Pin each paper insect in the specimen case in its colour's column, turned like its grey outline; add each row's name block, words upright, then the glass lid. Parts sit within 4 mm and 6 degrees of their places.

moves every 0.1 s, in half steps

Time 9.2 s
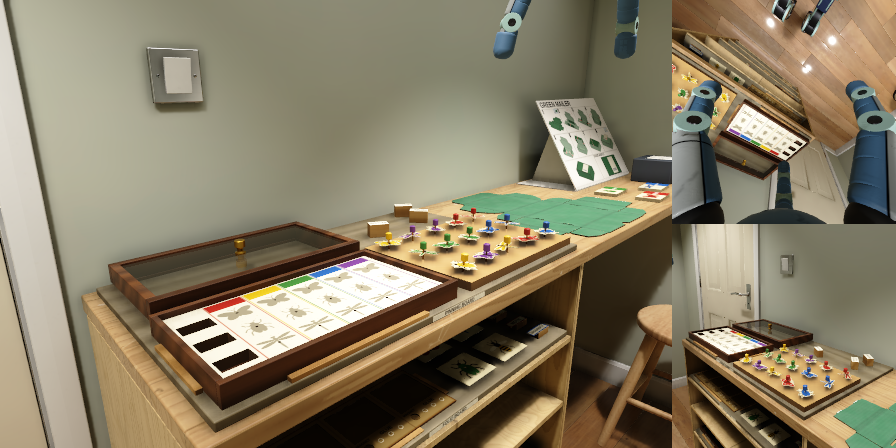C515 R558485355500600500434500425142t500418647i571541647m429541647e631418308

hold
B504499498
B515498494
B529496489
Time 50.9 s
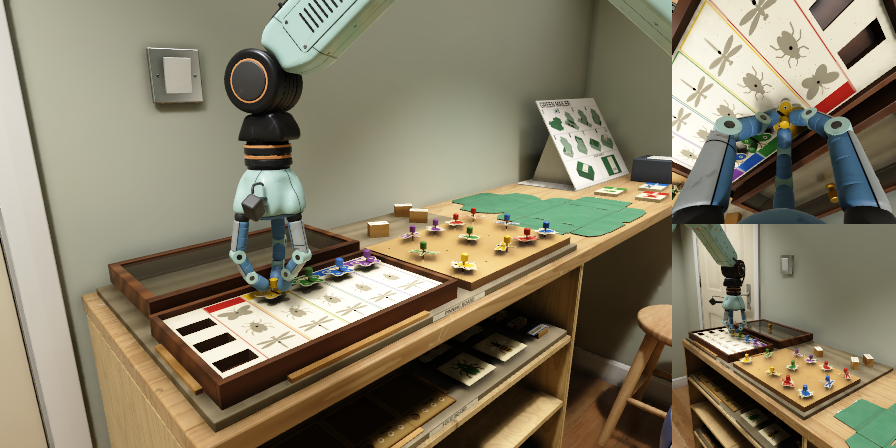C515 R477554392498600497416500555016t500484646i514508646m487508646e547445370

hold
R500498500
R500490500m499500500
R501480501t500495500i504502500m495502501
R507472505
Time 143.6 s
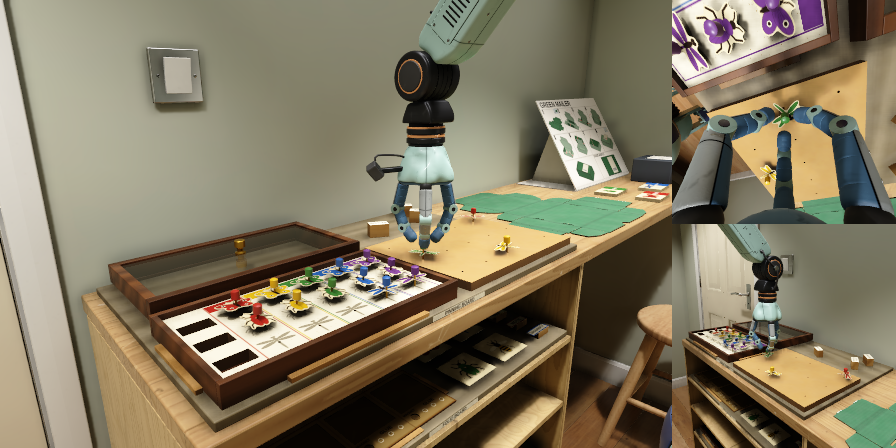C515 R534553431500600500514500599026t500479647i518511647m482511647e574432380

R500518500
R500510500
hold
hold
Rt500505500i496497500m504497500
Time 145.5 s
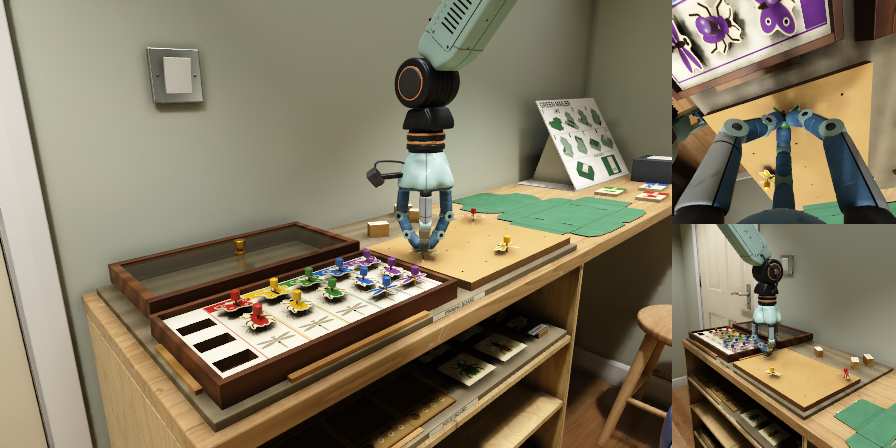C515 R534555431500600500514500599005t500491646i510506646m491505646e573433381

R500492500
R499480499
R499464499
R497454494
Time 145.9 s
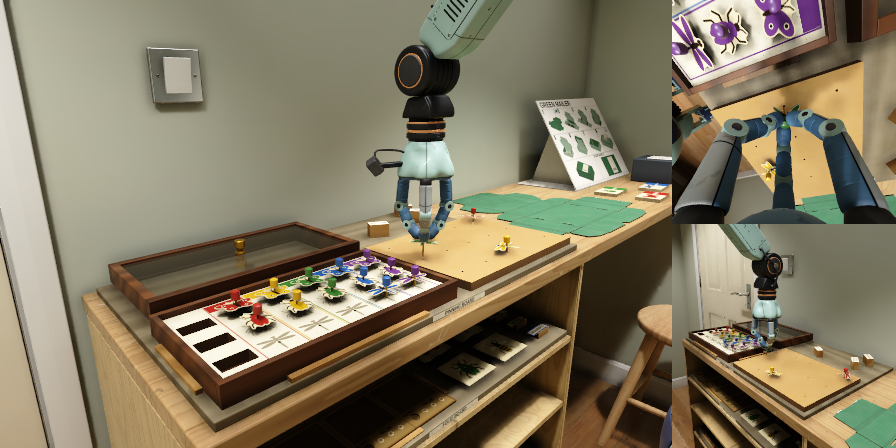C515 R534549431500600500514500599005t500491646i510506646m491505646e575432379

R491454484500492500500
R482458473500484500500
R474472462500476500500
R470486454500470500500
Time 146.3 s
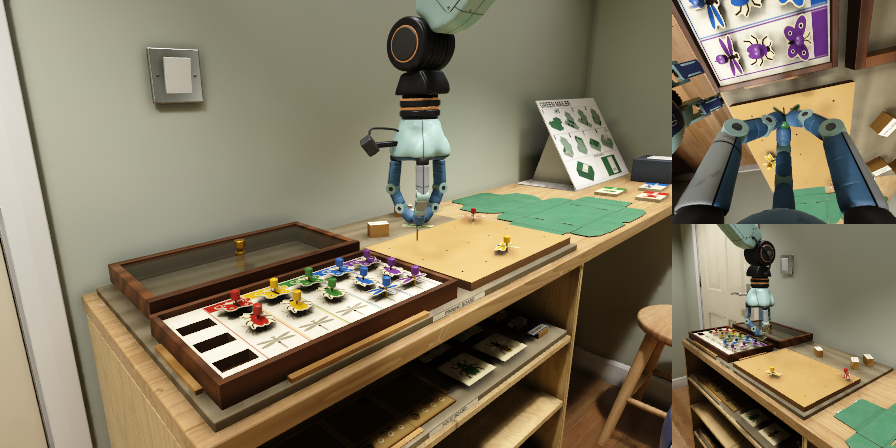C515 R529541424500600500500500600005t500491646i510506646m491505646e577428373

R470494452500468500500
R469498450500466500500
R467500449499464501500
R467500449497464500500
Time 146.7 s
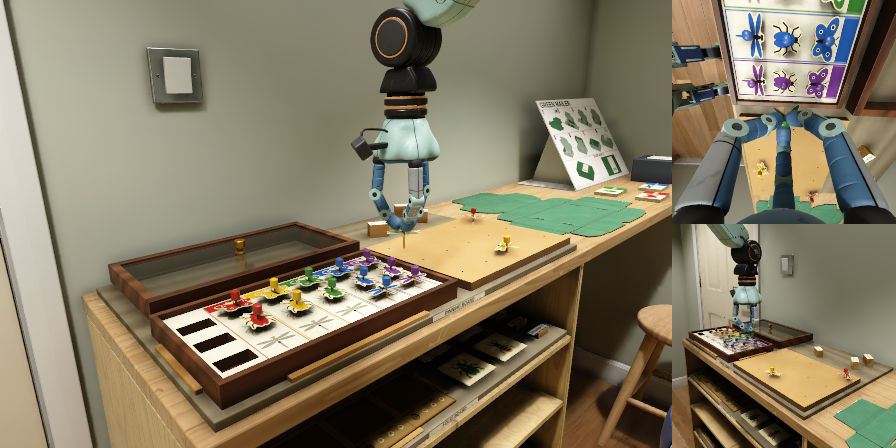C515 R523541414500600501477499597005t500491646i510506646m491505646e577427369

R467502449499464499500
R467502449500466500500
R467500449499466501500
R469498450499464501500
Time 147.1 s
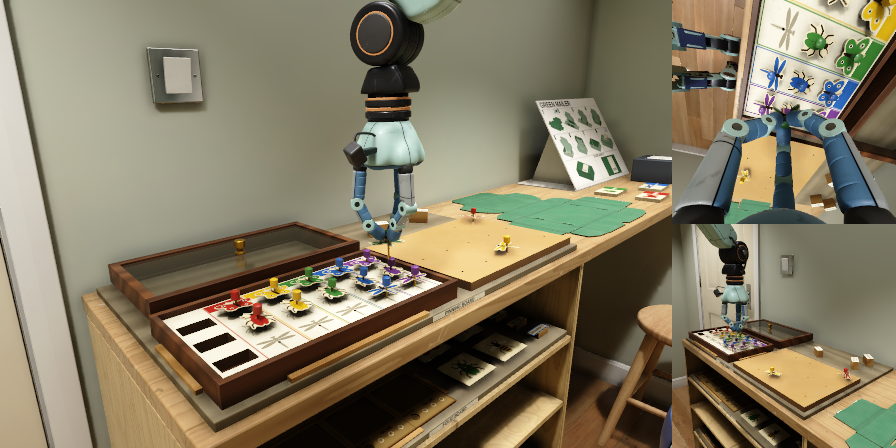C515 R515541402500600500449500586005t500491646i510506646m491505646e575427366

R469500450499464501500
R467500449500464500500
R467500449500464500500i481491487
R467502449499466501500
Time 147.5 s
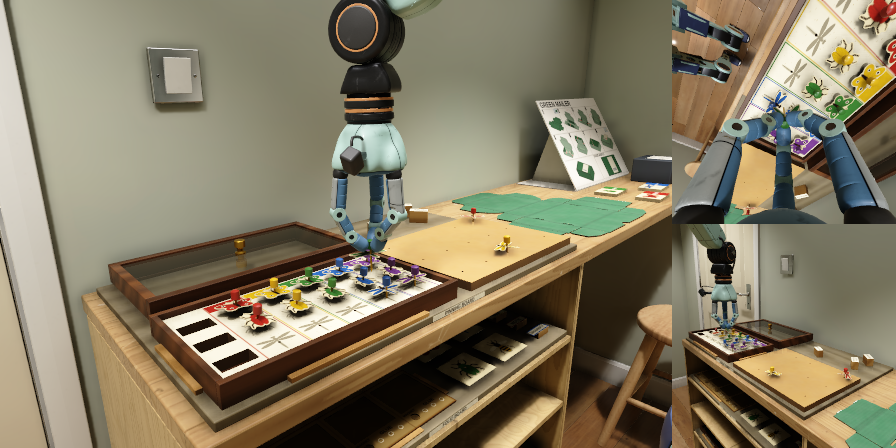C515 R508541390500600501428500569005t500491646i510506646m491505646e573427363

R471510453499470501500
R474518459500474500500
R482524471500482500500
R488526484499490501500
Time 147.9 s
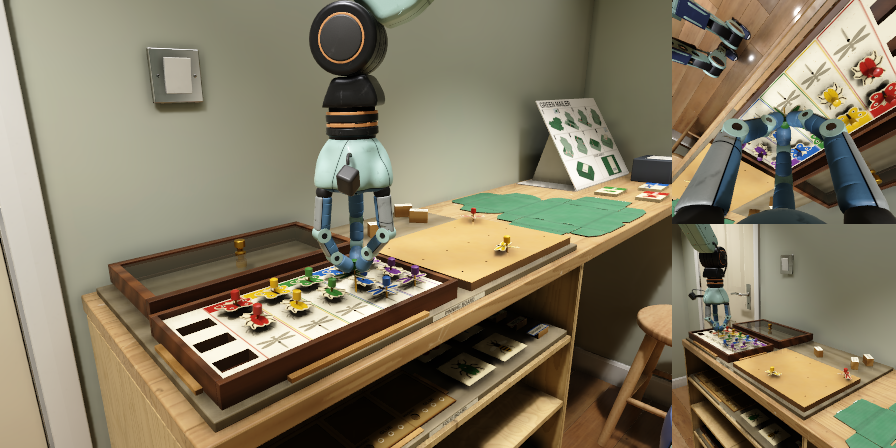C515 R503545382500600501417500556005t500491646i510506646m490505646e569428362

R495518494
R499510499
hold
hold
hold
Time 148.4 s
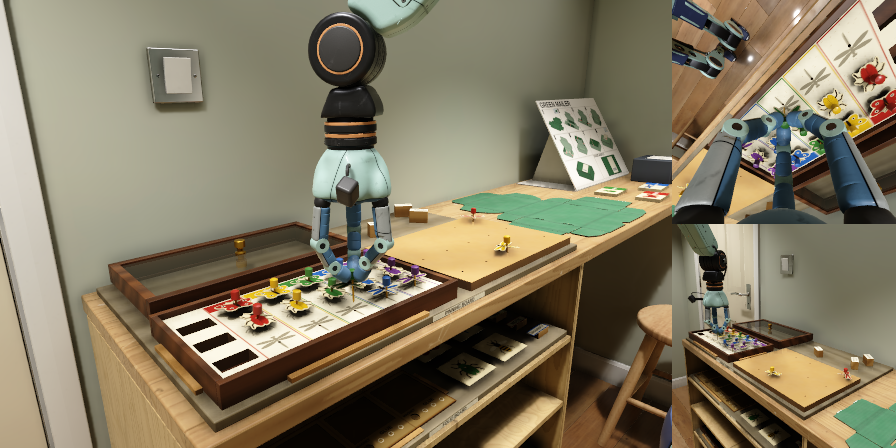C515 R503547382500600500417500556005t500491646i510506646m490505646e567429362

R504506499507498505500i482490488m519492488
R507512496512498508500
R507512496509498508500
R503512497
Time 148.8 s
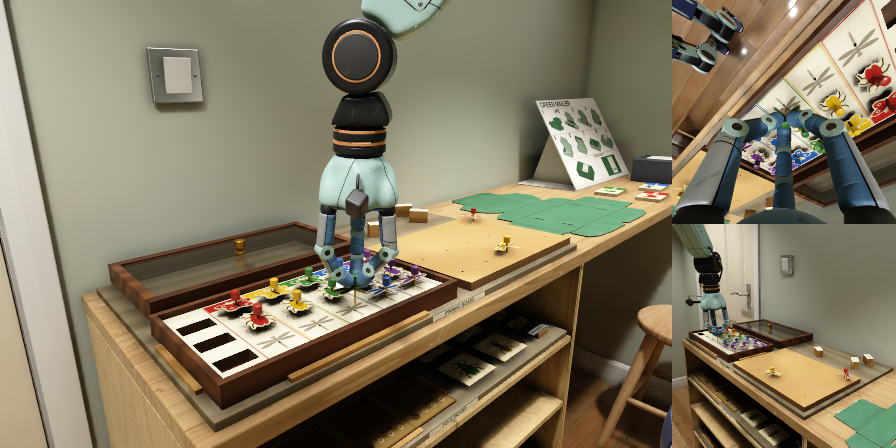C515 R504549381495600506416493554005t500491646i510506646m491505646e569428361

R500510500
R500510500
hold
hold
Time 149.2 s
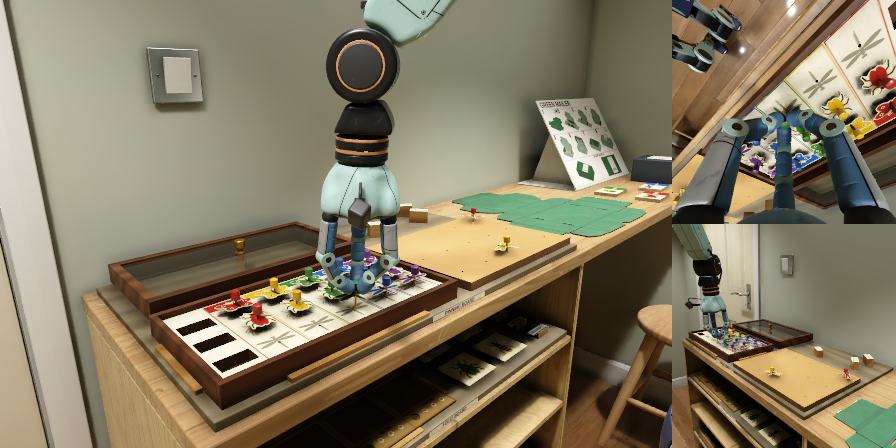C515 R504551381495600506416492554005t500491646i510506646m491505646e568428362

hold
R499506501501500501500
R499512501
R500514500
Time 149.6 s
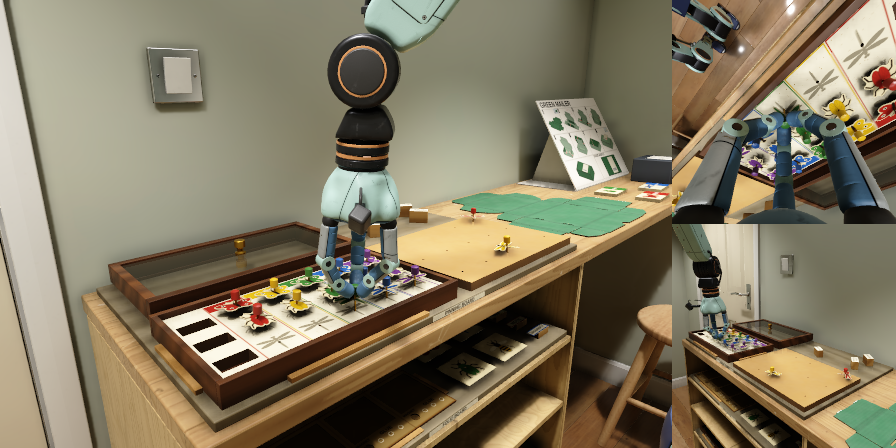C515 R504553382494600507416491554005t500491646i510506646m491505646e567429362

R500512500
hold
Rt500510495i486493492m515493491
Rt500503498i495497497m505497497
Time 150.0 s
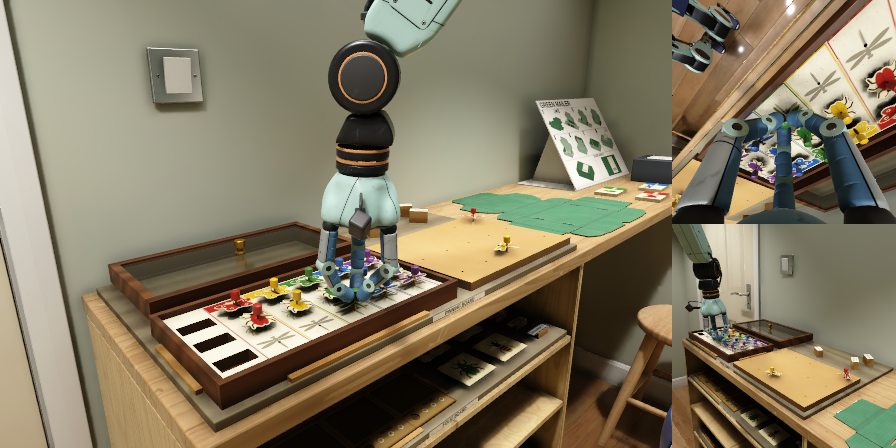C515 R504554382494600507416491554006t500491646i510506646m491506646e566429362

Rt500499500i501500500m499500500
Rt500497500i502501500m497501500
Rt500496500i503502500m497502500
Ri503502500
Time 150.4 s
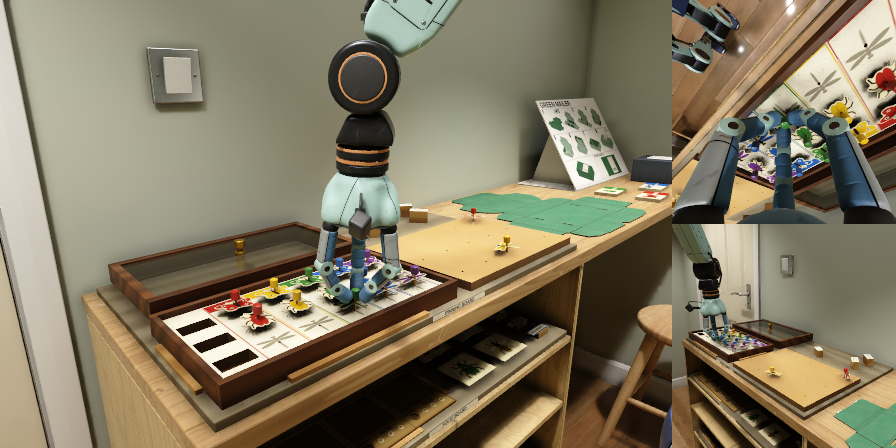C515 R504554382494600507416491554012t500487646i513507646m488507647e566429362

Rt500497500i502501500m498502500
Rt500498500
hold
Rt500499500
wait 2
R500490500
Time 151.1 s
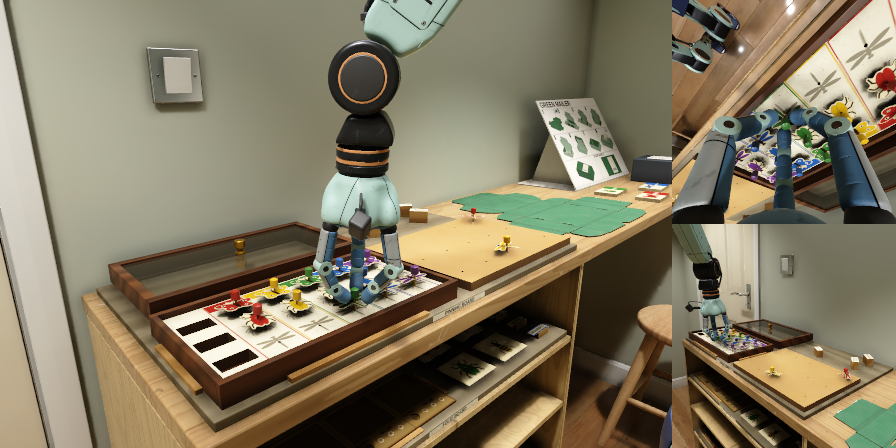C515 R504554382494600507416491554017t500484646i514508646m486508647e566429362

R501480501t500495500i504502500m496502500
R505472506
R515470514500498500500
R534476529499496499500
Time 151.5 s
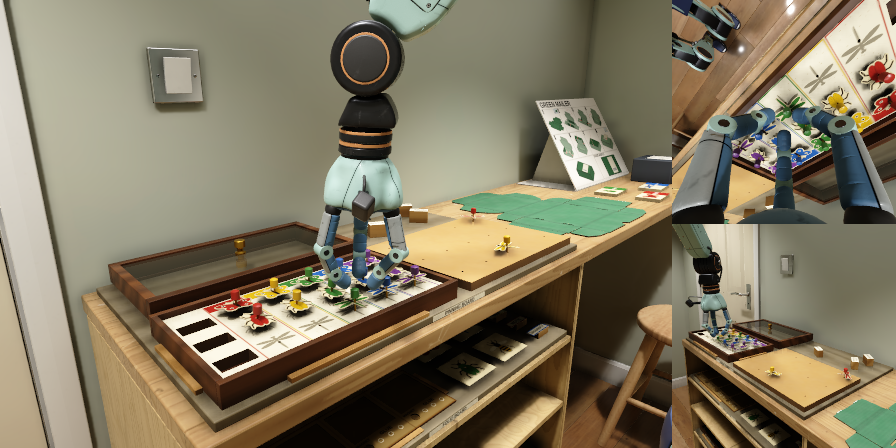C515 R505549383494600507416491553025t500479646i518510646m483510647e571427361

R553486544499494499500
R568496555499494499500
R579500564497492497500
R584502567499492496500
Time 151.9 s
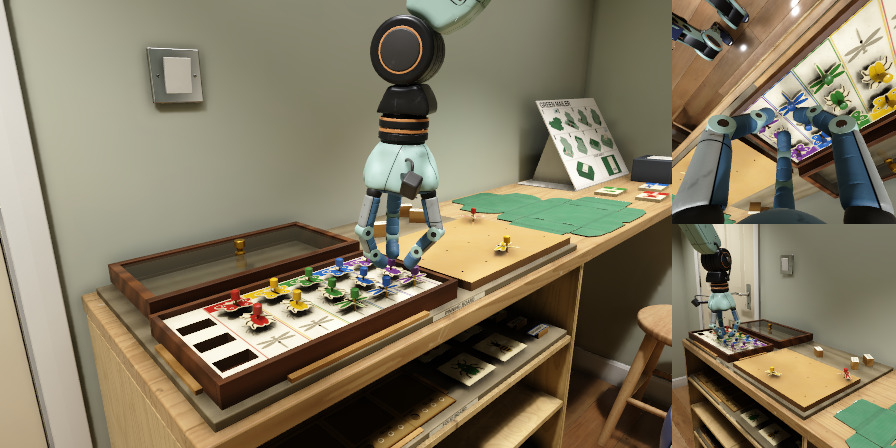C515 R519547394495600505413493549026t500479646i518510646m482510647e579425362

R584502570499492496500
R584502570497492497500
R587502570497492497500
R587500570499490496500
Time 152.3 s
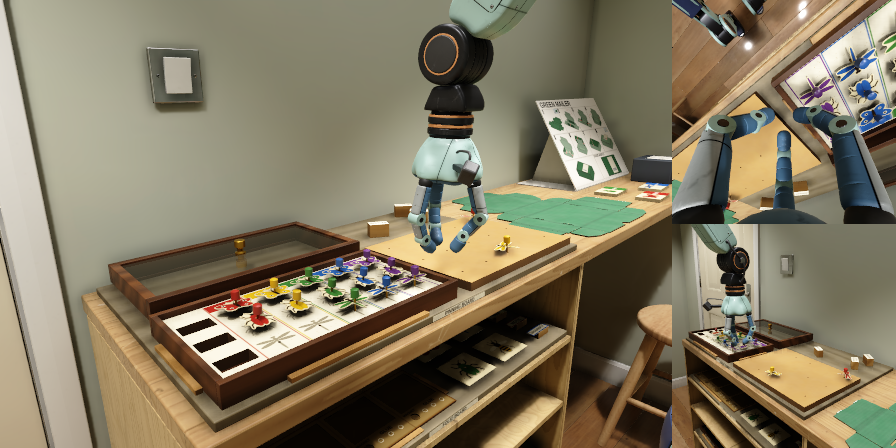C515 R538547410496600502410495544026t500479646i518510646m482510647e584423365

R584500570499490496500
R585502571499492496500
R584502570499492496500
R578502567499492496500
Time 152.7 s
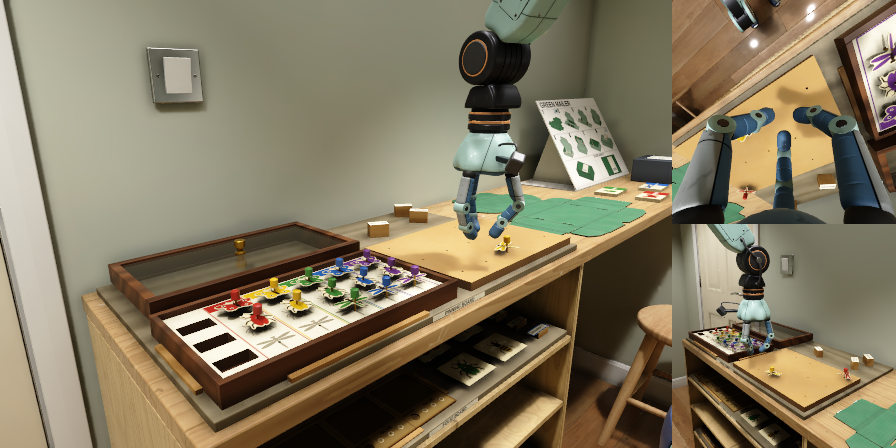C515 R557547425498600500407498537026t500479646i518510646m482510647e587424369

R572502562499492496500
R558502550500494497500
R542502535500496497500
R524502518
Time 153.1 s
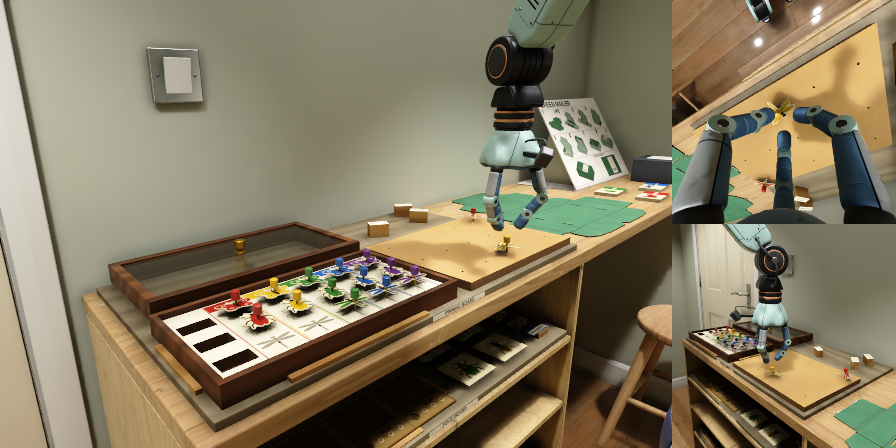C515 R570548436499600499406500533026t500479646i518510646m482510647e588426375

R511500509501498499500
hold
hold
hold
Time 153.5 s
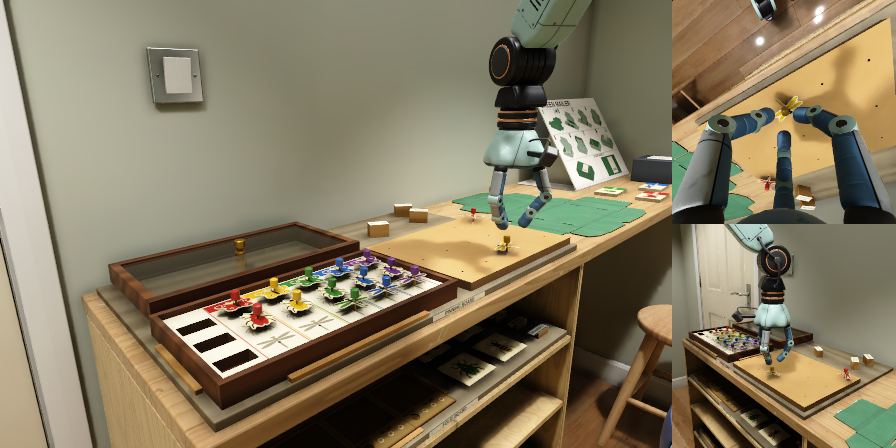C515 R571548437500600500405500532026t500479646i518510646m482510647e589426376

R500508500
R500518500
R499524501
R499526501
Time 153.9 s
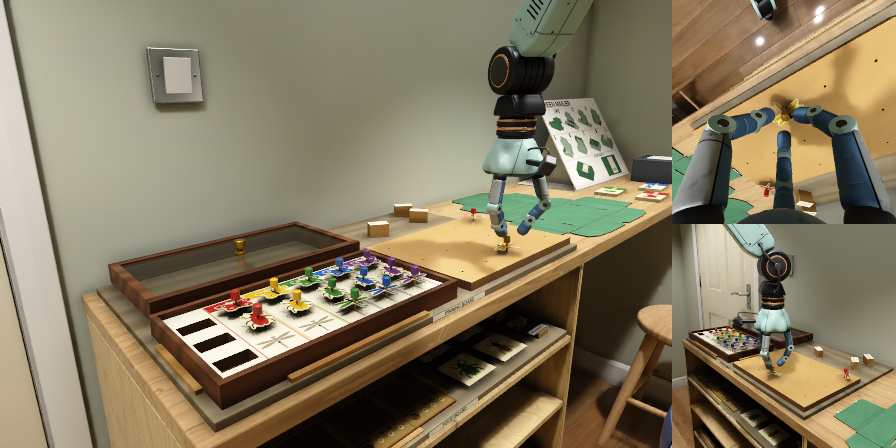C515 R571552438500600500405500532026t500479646i518510646m482510647e588427378

R500524500
R500518500
R500508500
hold
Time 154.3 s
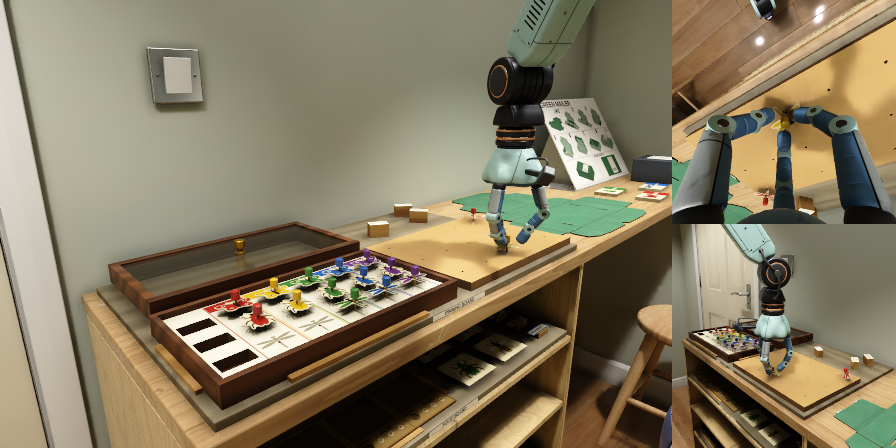C515 R571555437500600500405500532026t500479646i518510646m482510647e587429380

Rt500504500i496498500m504497500
hold
Rt500504500i496498500m505497500
Rt500504500i496498500m505497500
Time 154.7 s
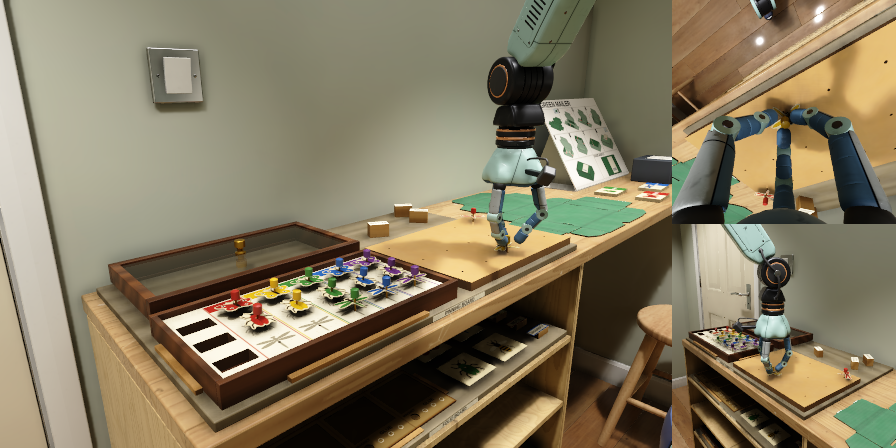C515 R571555437500600500405500532017t500483646i514508647m486508647e587429380

Rt500504500i496498500m505497500
Rt500504500i496498500m505497500
Rt500504501i496497500m505497500
Rt500504501i495497500
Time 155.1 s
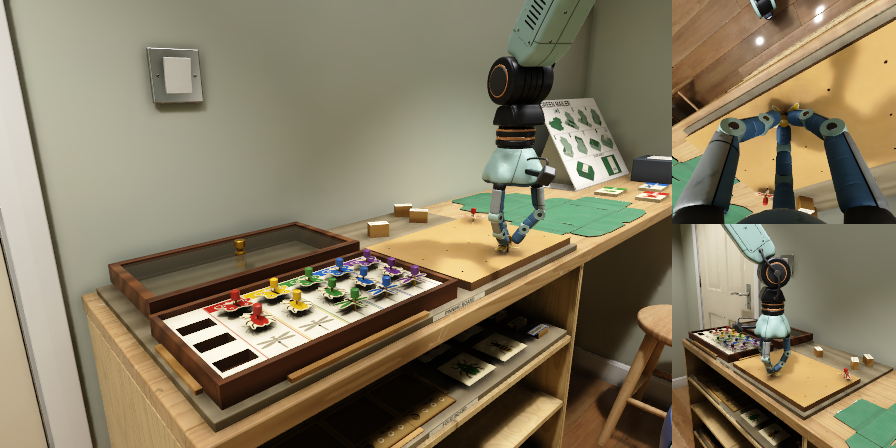C515 R571555437500600500405500532008t500487647i511506647m491505648e587429380

Rt500504497i493496496m507496495
R500502500t500510494i486492491m514492490
Rt500514491i481489486m520489486
Rm518490488
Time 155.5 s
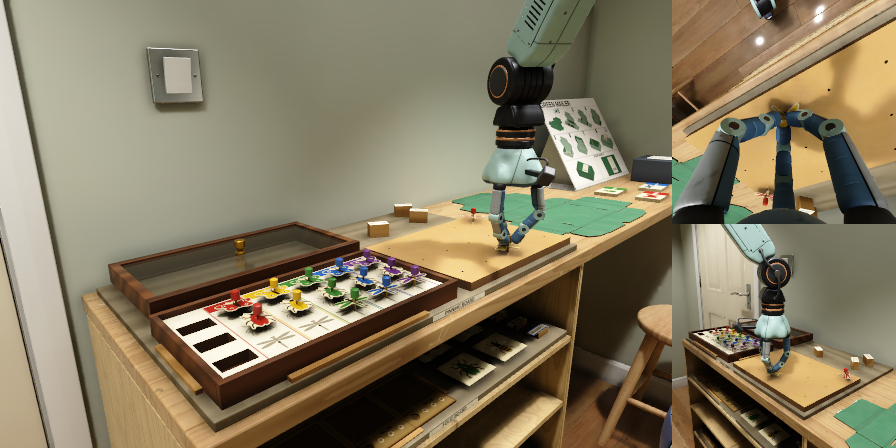C515 R571555438500600500405500532006t500488646i510506646m492504646e587429380

Ri483490488
hold
hold
R500492500
R500480500
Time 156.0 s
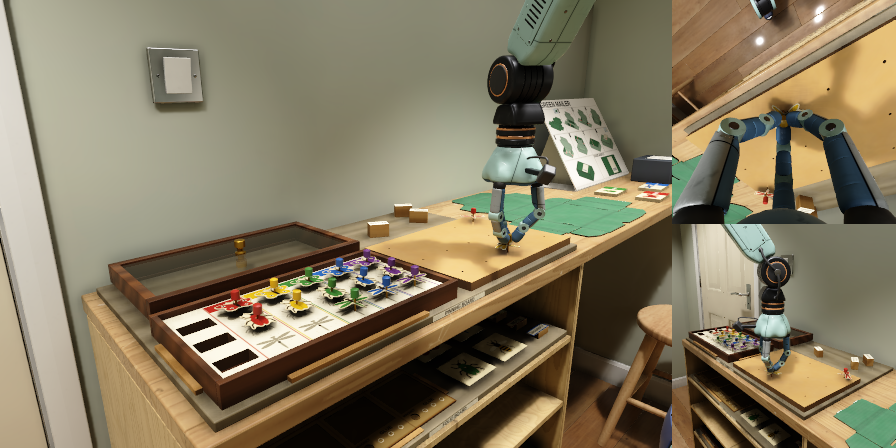C515 R571554438500600500405500532005t500488646i509506646m492504646e587428380

R499466499
R496454496
R484454488499502499500
R472458477
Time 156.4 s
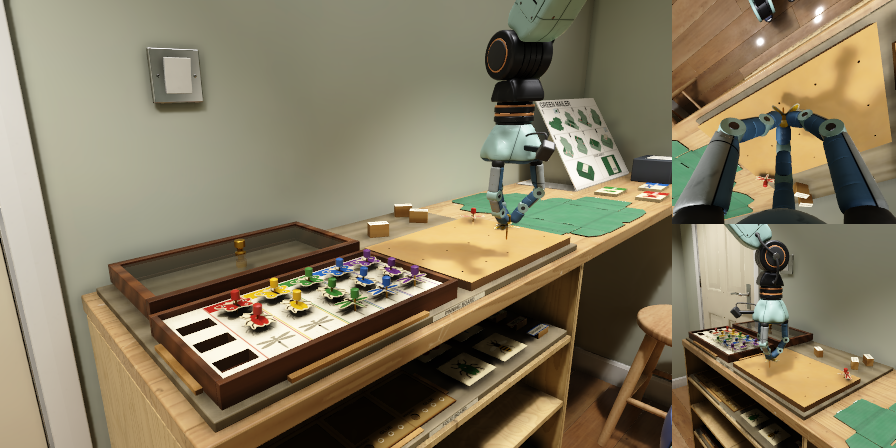C515 R568544435500600500406500533005t500488646i509506646m492504646e589425374

R454472463500504500500
R439486450500506500500
R427494442500508500500
R421498436500508500500
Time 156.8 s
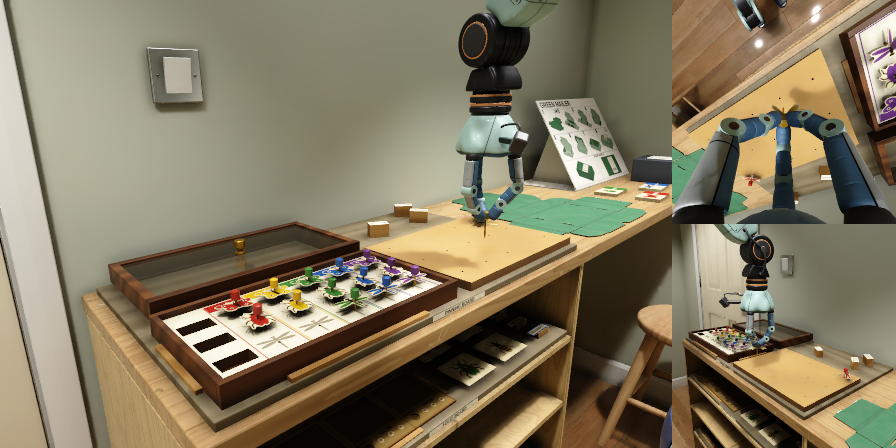C515 R557541426501600500407501537005t500488646i509506646m492504646e588423367

R420502435499508501500
R419502436499508501500
R419500436499508501500
R421500436499508501500
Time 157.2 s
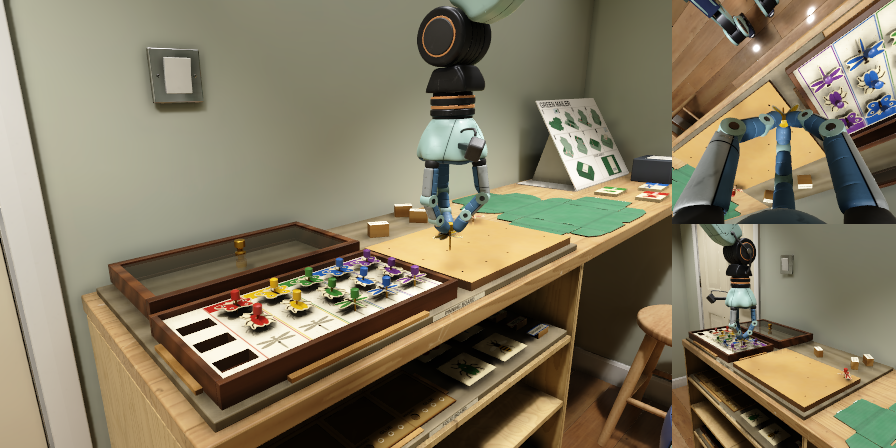C515 R537541410501600500410501543005t500488646i509506646m492504646e585423364

R417500435499508501500i484489488m517491488
R417502435499508501500
R417502435499508501500
R417500435500510503500
